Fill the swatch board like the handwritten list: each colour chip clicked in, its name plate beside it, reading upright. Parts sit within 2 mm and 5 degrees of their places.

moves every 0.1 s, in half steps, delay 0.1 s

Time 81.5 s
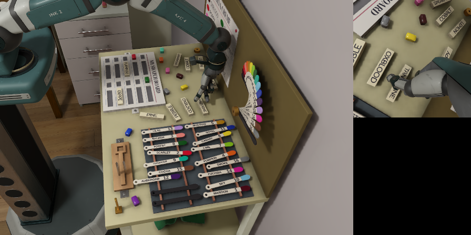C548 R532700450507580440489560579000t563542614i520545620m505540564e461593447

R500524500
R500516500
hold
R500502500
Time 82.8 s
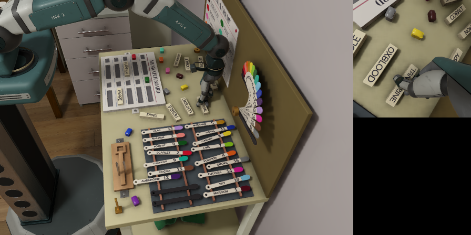C548 R532706450510580441486560579000t552552615i520545620m505540564e462597447

Rt493505500
Rt493504501i501500499
Rt494502501
Rt494499502
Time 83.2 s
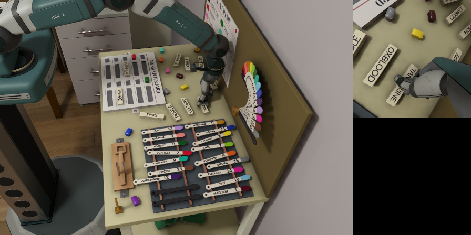C548 R532706450510580441486560579000t551552615i521546619m505540564e462597447

hold
R500500500
R500492500
R498480499
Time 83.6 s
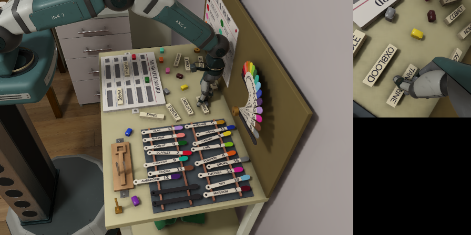C548 R532706451510580441486560579000t552550616i521545619m505540564e462597447

R495466503
R488460506
R473466515
R456474524
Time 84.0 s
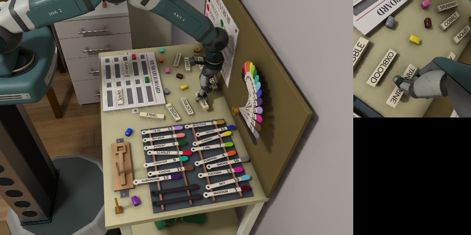C548 R530699451510580441486560579000t552550616i521545619m505540564e461592447

R436486536500502500500
R420494544
R406498551500502500500
R401500554500502500500
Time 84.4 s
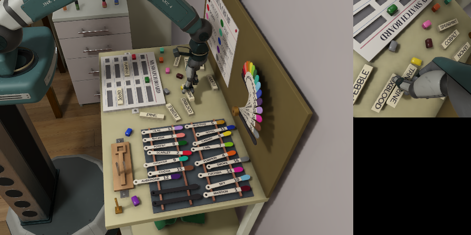C548 R513696461510580441487560579000t552550616i521545619m505540564e453577453

R398500555499504502500
R399500553
R401500554500504500500
R400500556
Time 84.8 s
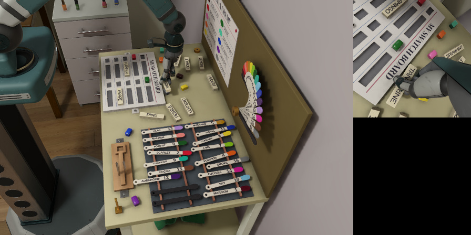C548 R495697471509580440489560579000t552550616i521545619m505540564e446570458

R398500555499502502500
R399500553499502502500
R399500553499504502500
R401498554500504500500
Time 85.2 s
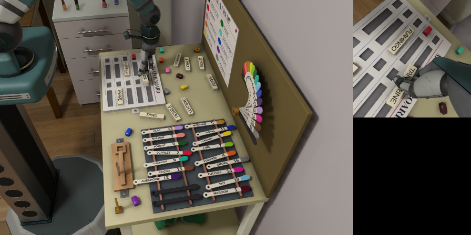C548 R470697484507580440490560579000t552550616i521545619m505540564e434562468

R405500552
R414500547500502500500
R429500538
R446502529500502500500
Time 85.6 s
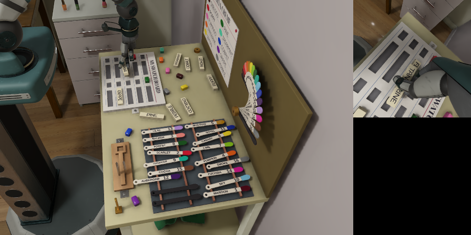C548 R452696494507580440491560580000t552550616i521545619m505540564e425559474

R465510518
R481516511
R492520504
R499520502
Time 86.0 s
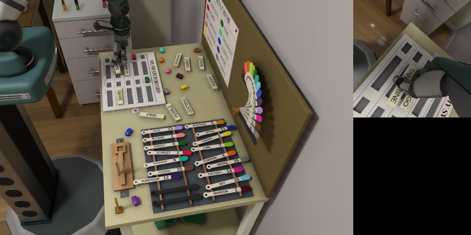C548 R447699497506580440492560579000t552550616i521545619m505540564e423560477

hold
R501504498
hold
R500500500
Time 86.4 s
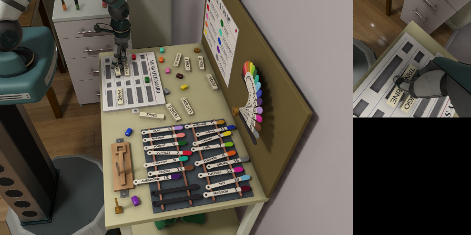C548 R447701497506580440492560579000t552550616i521545619m505540564e424562479

R502502501500502500500
R502506501500508500500
R502512501500514500500
R502512501500512500500
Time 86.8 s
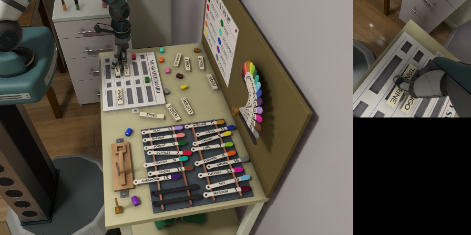C548 R447702497504580440495560580000t552550616i521545619m505540564e425562479

R500510500
R498508499
R498506499
R498506496
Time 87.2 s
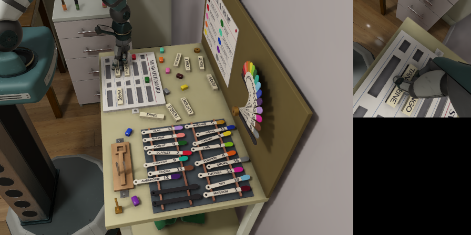C548 R447704497501580440498560580000t552549616i521544618m505540564e426564480

R497504495
R497504495
R497504495
hold
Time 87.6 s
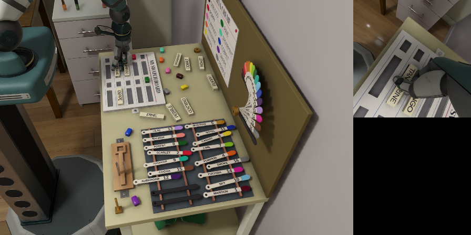C548 R447704497501580440498560580000t552549616i521544618m505540564e426564480

R498502499
R500502500
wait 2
R500502497500498500500
hold
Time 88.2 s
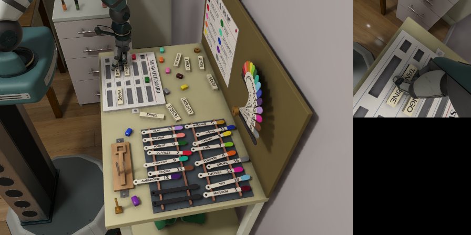C548 R447704497502580440498560580000t552549616i521544618m505540564e426564480

R498502496500496500500
R497502495
R498502496
R501502498
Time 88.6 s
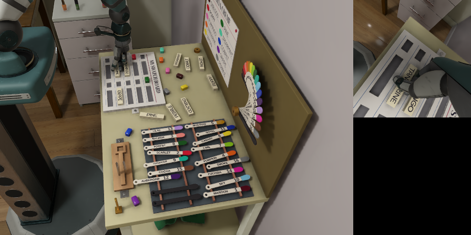C548 R447704497503580440497560580000t552550616i521545618m505540564e426564480

hold
R500500500
hold
hold
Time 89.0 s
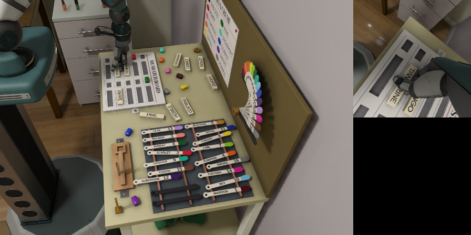C548 R447704497503580440497560580000t552550616i521545619m505540564e426564480

Rt505489502i500501500
Rt503489503i500501500
Rt502489504i500501500
Rt503489502i500500501
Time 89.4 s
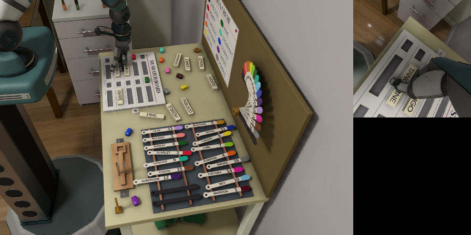C548 R447704497503580440497560580000t555540619i521545618m505540564e426564480

Rt506490500
Rt507493499
Rt507497498
Rt507500497
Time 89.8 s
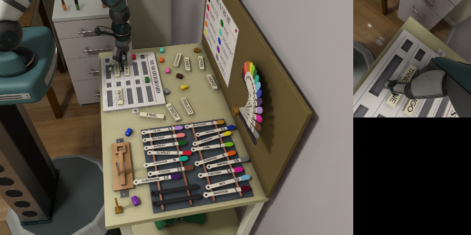C548 R447704497503580440497560580000t562531618i521544619m505540564e426564480

Rt508501496i500501500
Rt508501496
Rt507501496
Rt506501496
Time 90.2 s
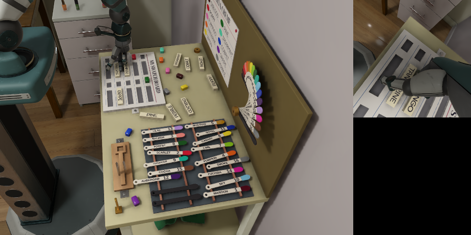C548 R447704497503580440497560580000t572532613i520544618m505540564e426564480

Rt504500497
R503498500
R504496501t501499500
R504488501
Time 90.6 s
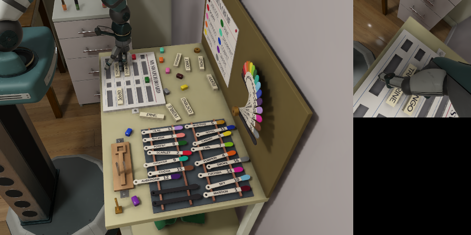C548 R447704497503580440497560580000t576532610i521545619m505540564e426564480

R503482500t497503502
R506478502t492507503
R515478510t490508503
R535484523500502500500t492507502
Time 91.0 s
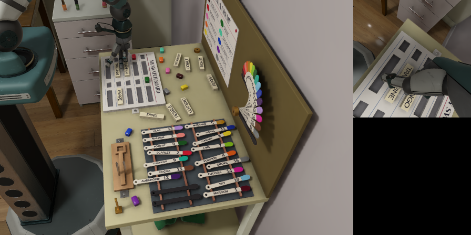C548 R449700498503580440497560580000t569537614i521545619m505540564e425562478

R556494536500504500500t495505501
R571500546500506500500t497503500
R579502552
R582500554500504500500
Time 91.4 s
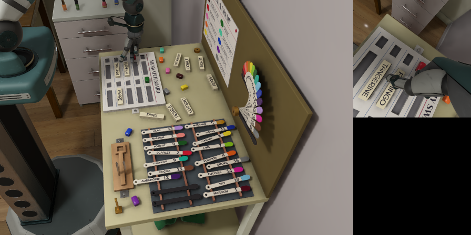C548 R461699505501580440499560580000t564542615i521545619m505540564e428565479

R583500553500504500500
R583500553500506500500
R583502553501506498500
R579502552501504498500
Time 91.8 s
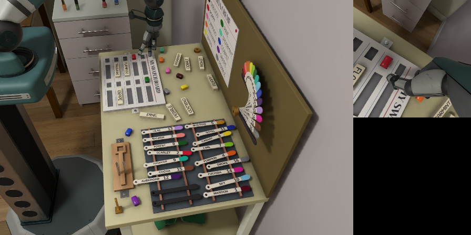C548 R480699518498580439502561580000t563542614i521545619m505540564e437579483

R571500546501504498500
R551502532
R532502520
R515502510
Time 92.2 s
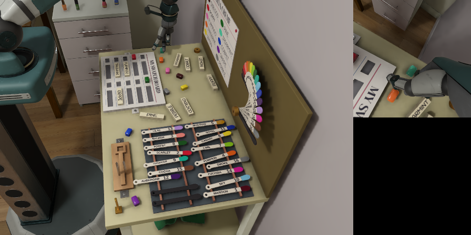C548 R491700525497580440504560580000t563542614i521545619m505540564e441588485

hold
hold
hold
R500502510t501498500
R500504520
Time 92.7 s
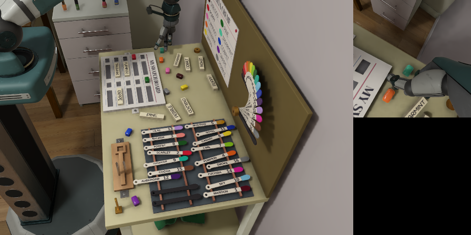C548 R492700526497580440504560580000t563542614i521545619m505540564e441591486

R499504530500502500500
R500502536
R500504533
R499506524
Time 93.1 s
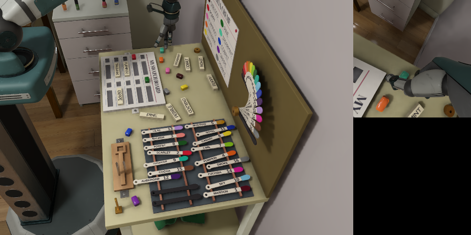C548 R492700532497580440504560580000t564541614i521545619m505540564e441595488

R500516513
R502524504
R500524500
R500516500
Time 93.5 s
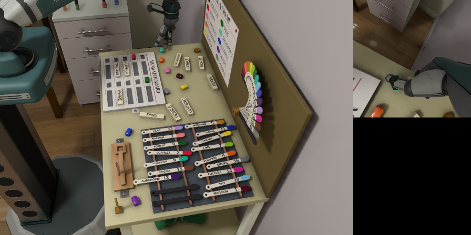C548 R492704535497580440504560580000t564541614i521545619m505540564e441600490

hold
R501504498
hold
hold
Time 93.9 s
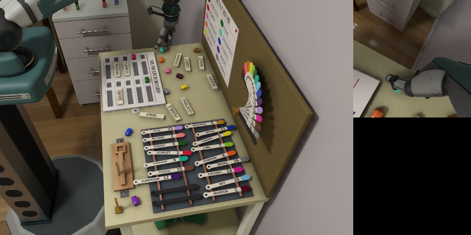C548 R492706535497580440504560580000t564541614i521545619m505540564e441601491

Rt492508501
Rt491510501
Rt491510500
Rt492506500
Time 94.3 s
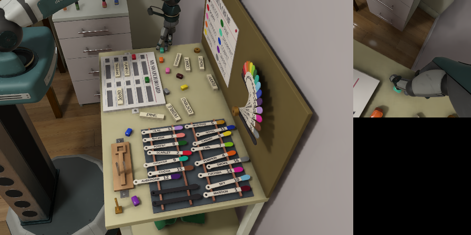C548 R492706535497580440504560580000t555549615i521545619m505540564e441601491

Rt492504501
Rt493502501
Rt493501501
Rt493500502
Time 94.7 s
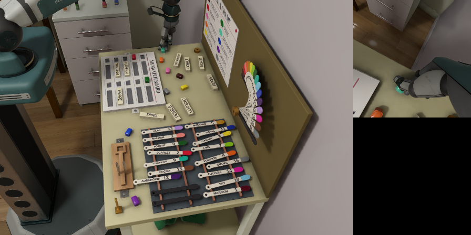C548 R492706535497580440504560580000t550551616i520545619m505540564e441601491

Rt493499502
hold
Rt493499502
Rt493500502
R498498499
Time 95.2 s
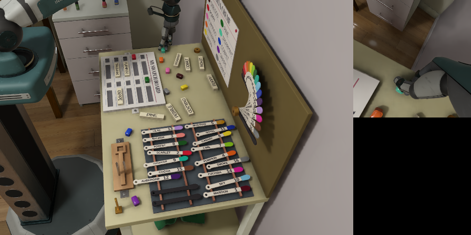C548 R492706535497580440505560580000t549550616i520544618m505540564e441601491

R498490499
R498480499
R496468492
R492460481500498500500
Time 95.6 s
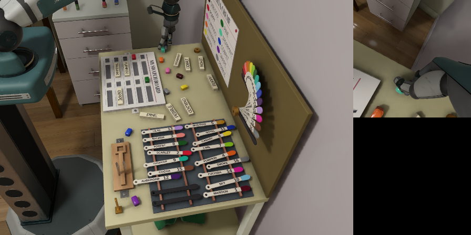C548 R492703535497580440504560580000t549550617i520544618m505540564e441597490

R481466457500494500500
R469476432500492500500
R461486413499492502500
R457494403499492502500
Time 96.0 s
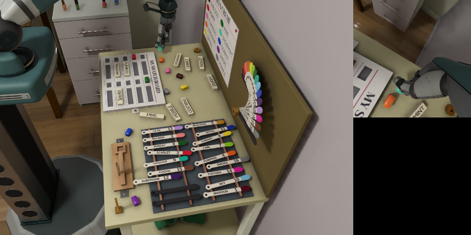C548 R487697524500580440501560580000t549550617i520544618m505540564e438582484

R455500398499492502500
R455500398500494500500
R454498397
R455498398499498502500
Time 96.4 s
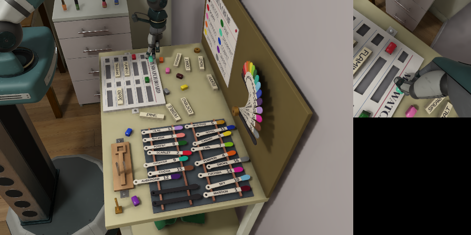C548 R478697503503580440497560580000t549550617i520544618m505540564e436569474

R459500407
R465504419
R475512445
R486520469
